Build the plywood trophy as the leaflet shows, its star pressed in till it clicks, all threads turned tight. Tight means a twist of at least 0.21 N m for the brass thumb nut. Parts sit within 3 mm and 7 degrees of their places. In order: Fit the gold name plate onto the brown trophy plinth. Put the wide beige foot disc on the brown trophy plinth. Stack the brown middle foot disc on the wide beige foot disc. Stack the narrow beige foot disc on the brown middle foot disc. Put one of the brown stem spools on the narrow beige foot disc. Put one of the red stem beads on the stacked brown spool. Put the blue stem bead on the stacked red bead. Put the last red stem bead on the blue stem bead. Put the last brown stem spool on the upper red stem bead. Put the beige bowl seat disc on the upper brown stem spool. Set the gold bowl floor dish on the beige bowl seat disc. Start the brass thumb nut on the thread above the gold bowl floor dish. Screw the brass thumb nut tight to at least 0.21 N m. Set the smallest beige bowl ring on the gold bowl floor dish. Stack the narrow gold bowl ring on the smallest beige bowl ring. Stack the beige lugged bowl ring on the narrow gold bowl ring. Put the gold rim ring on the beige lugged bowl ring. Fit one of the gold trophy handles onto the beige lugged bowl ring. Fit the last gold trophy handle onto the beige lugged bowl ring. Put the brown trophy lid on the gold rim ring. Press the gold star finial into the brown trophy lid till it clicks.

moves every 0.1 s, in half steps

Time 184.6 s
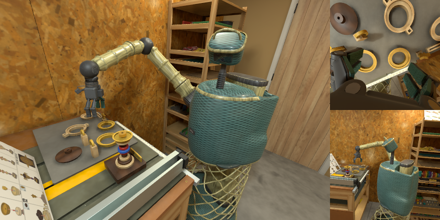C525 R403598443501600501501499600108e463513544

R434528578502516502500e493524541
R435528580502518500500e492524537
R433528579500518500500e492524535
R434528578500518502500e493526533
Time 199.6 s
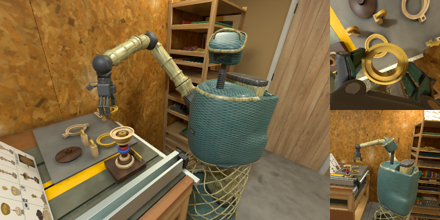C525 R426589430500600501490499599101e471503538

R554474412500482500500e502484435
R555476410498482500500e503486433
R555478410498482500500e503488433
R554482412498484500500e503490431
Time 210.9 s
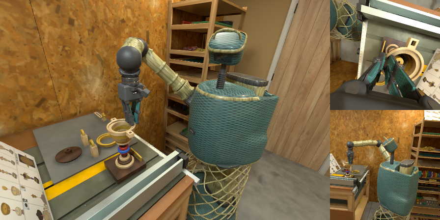C525 R466578386499600499426499433011e456515507

hold
hold
hold
hold
hold
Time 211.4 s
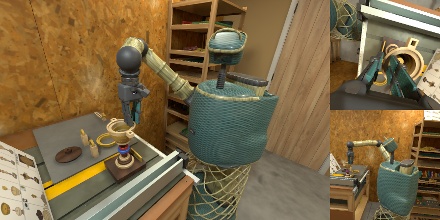C525 R466578386499600499426499433026e456515507

hold
hold
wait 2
R502486500
R497472503500502500500
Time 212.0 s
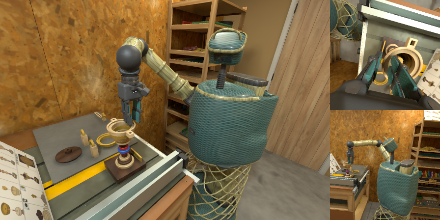C525 R466576387499600499426499433026e457514507

R482468518500508500500e502496519
R464472533500516500500e499500534
R454484543500526500500
R456496543500534500500
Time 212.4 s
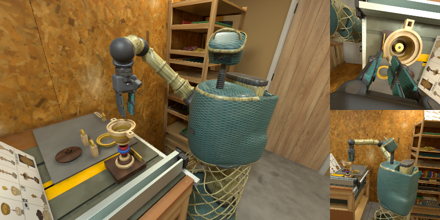C525 R459571393499600499419499442026e457513513

R458504542500538500500
R456506540500538500500e502500537
R456508541500538500500
R456510540502538500500
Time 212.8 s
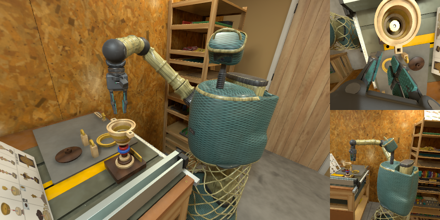C525 R448573403499600499404499471026e458513522

R458510540502538500500
R459512538500538500500e503502533
R458514540500538500500e501506533
R458516540500538500500
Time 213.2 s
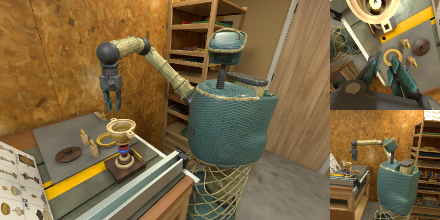C525 R439576412500600500400500500026e459513530

R461518538500538500500
R461520536502536500500
R461526538502538500500
R461528536500538500500e501506525
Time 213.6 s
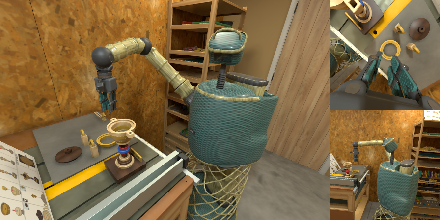C525 R430581420500600500404500529026e461513535

R464532533500538500500e497510524
R466536531500538500500
R469542528500538500500
R474544527500538500500
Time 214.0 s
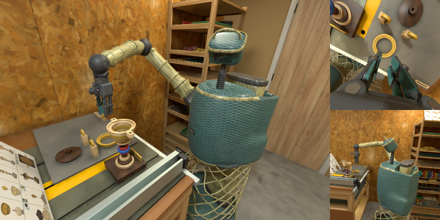C525 R423590427501600500416500555026e460515540

R476548523500538500500e498506508
R480552518502536500500e495506505
R482554515502536502500e494506501
R487556512500538502500
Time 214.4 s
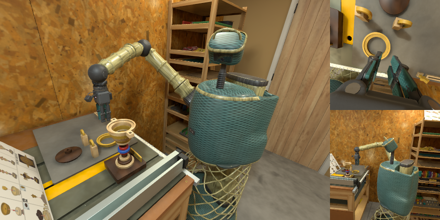C525 R418601431500600501435499576026e459516541

R492562510500534500500
R492564507500530500500
R495554503500518500500
R500536500500508500500e490512498
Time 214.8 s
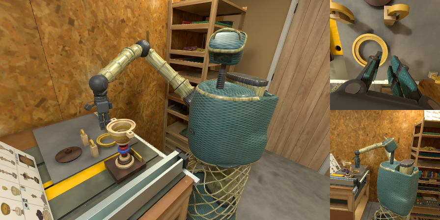C525 R417614433500600501450500587026e458517539

R502516500
R500504500
hold
hold
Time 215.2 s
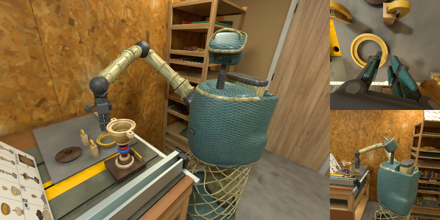C525 R417615433500600501451500587026e457518539

R500512498
R500526498
R502536498
R502540500
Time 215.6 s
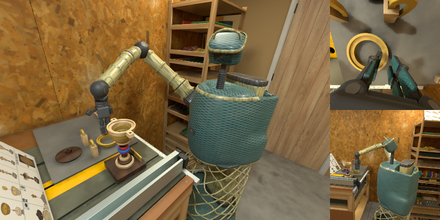C525 R417620432500600501451500587026e456519538

R500532500
R500520500e492510498
Re494506501
hold
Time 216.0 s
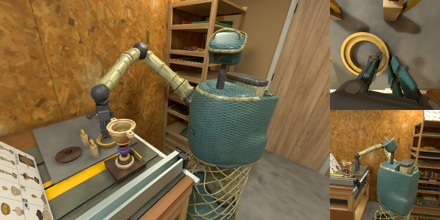C525 R417625433500600501451500587026e454521537

hold
R500500500500500502474
R500500500
hold
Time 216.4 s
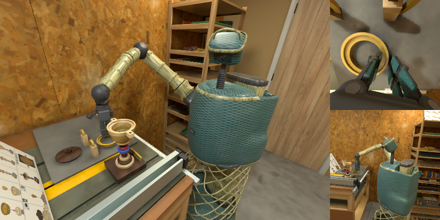C525 R417625433500600500451499587026e454520537

hold
hold
hold
hold
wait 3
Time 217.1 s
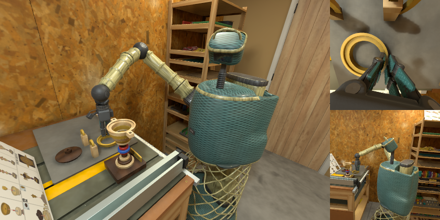C525 R417625433500600500451499587011e454520537

R500488500
R500474500
R502450498500498500500e512490509
R503428497500494498500e516486512
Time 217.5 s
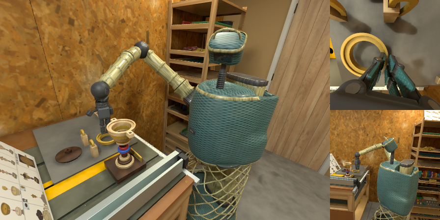C525 R417619433500600500450499587011e456519538

R503410495500490498500e520480513
R504400493498488500500e522478513
R506400489498486500500e521480509
R509400486498486498500e520480502
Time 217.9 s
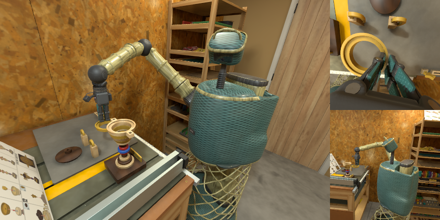C525 R418598431500600499443501582011e461514541

R513402478498486498500e518480494
R517402471498486498500e516478485
R522408464498486498500e515476477
R528416455498486498500e513478468
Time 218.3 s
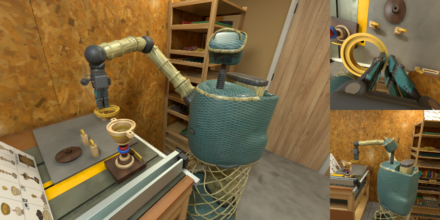C525 R421579426502600498435503576011e464509538

R538430441498486498500e510480457
R545446428498486500500e508480446
R551468419498486500500e505484440
R554486416497486497500
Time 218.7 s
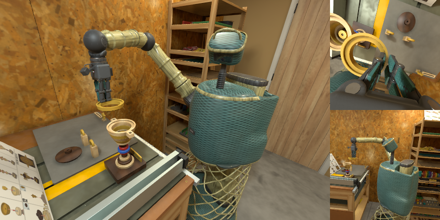C525 R431565411503600497427504568011e466505527

R554498414497486497500
R554504416498486498500e499496432
R550510423498488498500e495502438
R541516435498492498500e498502446
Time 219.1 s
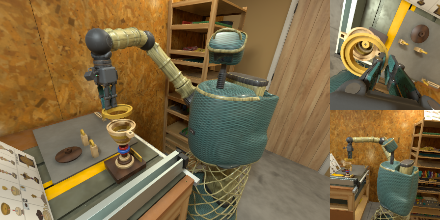C525 R442566392505600497420506560011e466504512

R528518457498496500500e500502465
R515518479
R506510493
hold
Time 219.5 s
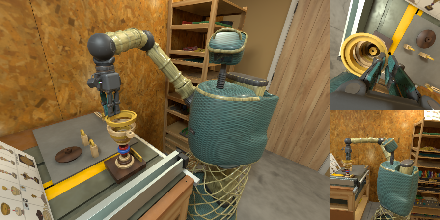C525 R446569386505600497419506558011e466504506

R500500500
hold
hold
R500502500502500502500
R500506498503500505500
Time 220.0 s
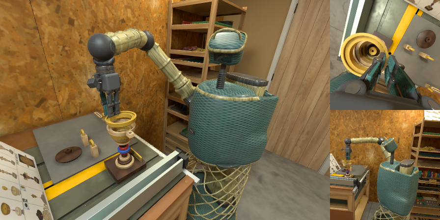C525 R446569386505600497419506558011e467504506

R501510496505500507500
R500512498505500507500
R500512498
R500512500
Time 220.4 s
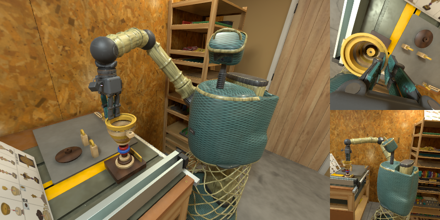C525 R446572386501600499419501558011e468503504

R500512500
R502510500
R502504500
R500500500500500500515
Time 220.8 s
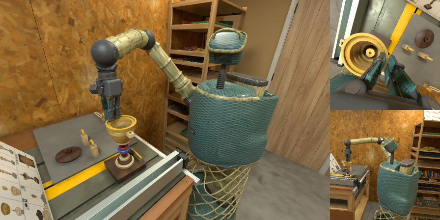C525 R446574386501600499419501559011e468503504

R500500500
hold
hold
hold
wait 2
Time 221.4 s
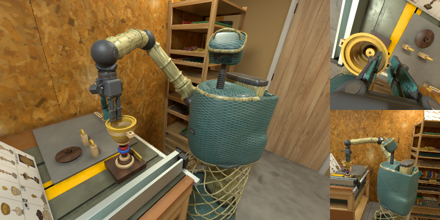C525 R446574386501600499419501559026e468503504

hold
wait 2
R500488500
R498476502500502500500
R489468504500508500500e506496501
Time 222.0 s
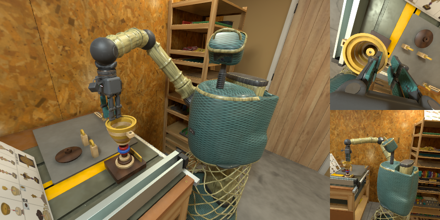C525 R446571386501600499419501559026e469502504

R478472507500516500497e503496503
R469484510500526500500e505494503
R467498511502534500500e506494501
R465508511502536500500
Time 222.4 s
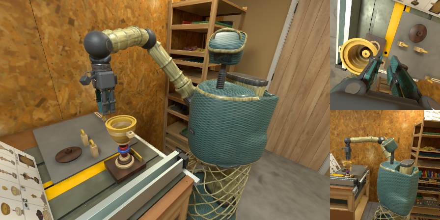C525 R440568388501600500431501573023e470501505

R465512511500536500500
R467514511500536500500
R466514513500538502500
R467514511500538502500
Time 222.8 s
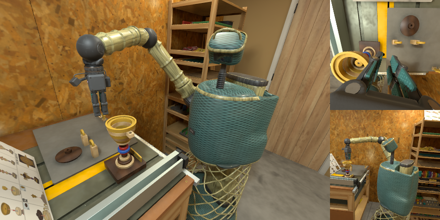C525 R433570390501600500451501587023e471500504

R469514510500536500500e501500496
R469518510500536500500e499502496
R469522510500536500500e501500494
R473522510500536500500e504498493
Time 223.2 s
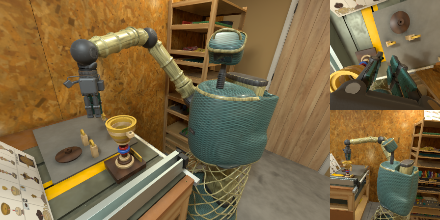C525 R425575393501600500481501598023e471500503

R475522509502536502500e504498491
R474526508502538502500
R476528507500538500500
R480530508500536500500
